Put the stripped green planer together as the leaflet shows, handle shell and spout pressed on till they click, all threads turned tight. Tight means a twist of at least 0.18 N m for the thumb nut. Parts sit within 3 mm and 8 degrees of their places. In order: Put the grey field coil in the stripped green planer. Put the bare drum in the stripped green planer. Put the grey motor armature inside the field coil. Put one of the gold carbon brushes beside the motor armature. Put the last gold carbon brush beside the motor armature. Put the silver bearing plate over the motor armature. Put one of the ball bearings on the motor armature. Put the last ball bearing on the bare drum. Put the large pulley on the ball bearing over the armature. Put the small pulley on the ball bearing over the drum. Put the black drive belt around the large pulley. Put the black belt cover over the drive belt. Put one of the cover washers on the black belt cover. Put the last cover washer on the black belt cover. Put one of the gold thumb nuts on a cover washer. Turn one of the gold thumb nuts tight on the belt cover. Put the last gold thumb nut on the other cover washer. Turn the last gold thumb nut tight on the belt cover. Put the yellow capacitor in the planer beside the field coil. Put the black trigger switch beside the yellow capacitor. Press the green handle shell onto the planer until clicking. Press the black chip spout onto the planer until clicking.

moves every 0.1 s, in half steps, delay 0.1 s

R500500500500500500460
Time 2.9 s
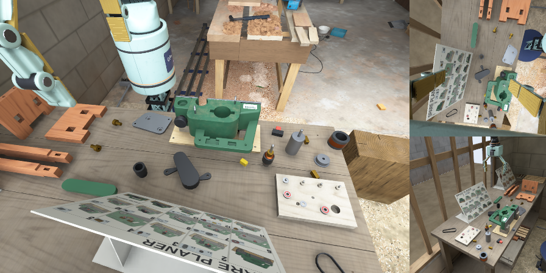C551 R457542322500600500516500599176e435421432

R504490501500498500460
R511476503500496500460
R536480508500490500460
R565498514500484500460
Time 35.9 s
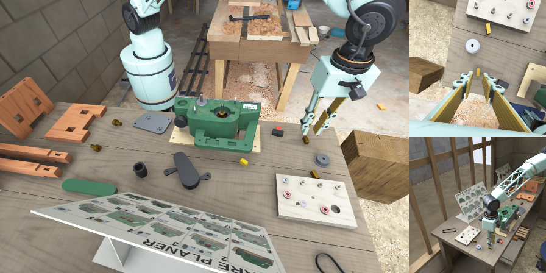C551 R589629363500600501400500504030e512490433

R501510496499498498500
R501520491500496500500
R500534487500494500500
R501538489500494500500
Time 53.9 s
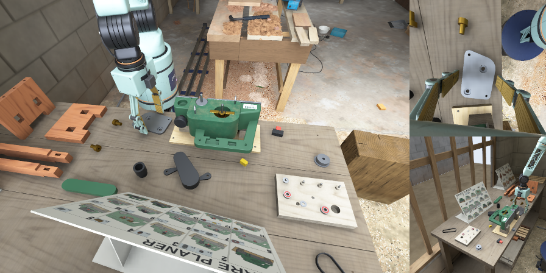C551 R442640389500600500537500593113e433449439

hold
hold
R500502500500500500460
R500500500500500500460
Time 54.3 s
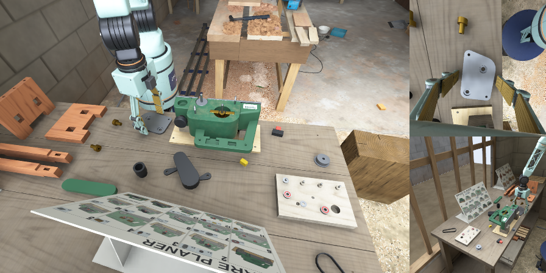C551 R442640389500600500537500593113e433449440

R500500500500500500460
hold
R502500499500500500460
R502500499500500500490
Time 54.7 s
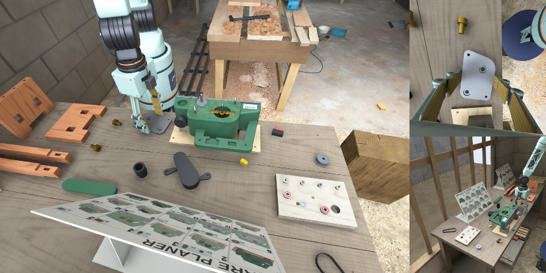C551 R442640389500600500537500593094e433449440

R500498500500500500490
R500484500500500500490
R500466500500504500500
R500444500500518500500
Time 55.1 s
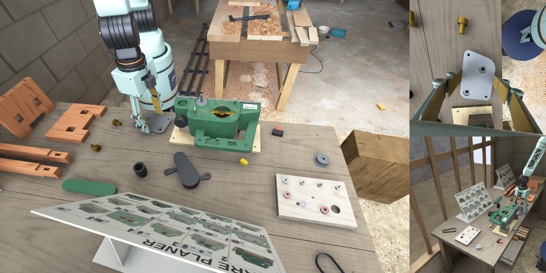C551 R442637389500600500537500593094e432448442

R502430499500534500500
R506416498500550500500
R510412497502560499500
R513414496502566499500
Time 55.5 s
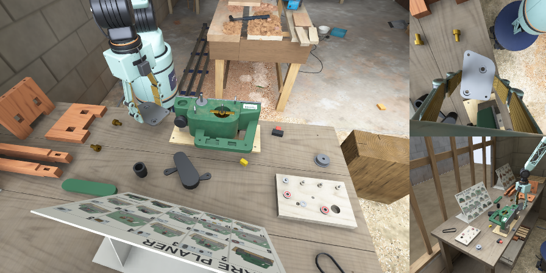C551 R443621388500600499565501576094e430440457

R517420495502568499500
R521426494502568499500
R525430492502568499500
R530434489500566500500
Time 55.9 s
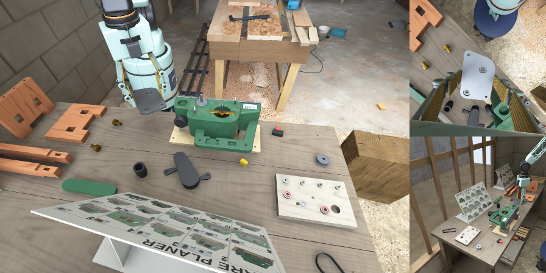C551 R447605387500600500594500535094e430436468

R534440489500566500500
R540446488500568500500
R546452486501568498500
R552460484501566498500
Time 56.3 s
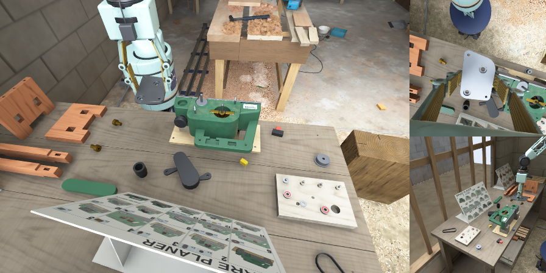C551 R455594385499600500599501487094e431434473

R555468483499566498500
R559476482499568498500
R561482481499568498500
R565488480499568498500
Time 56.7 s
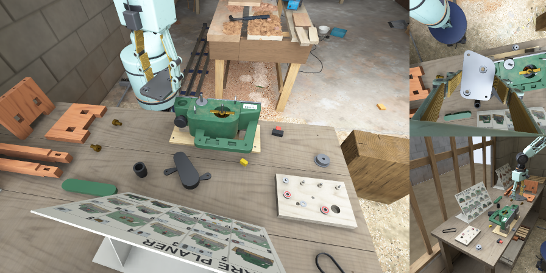C551 R467588381499600500582501442094e435435472

R567494479499566498500
R569500479499566496500
R571502478499566496500
R575502477499568496500
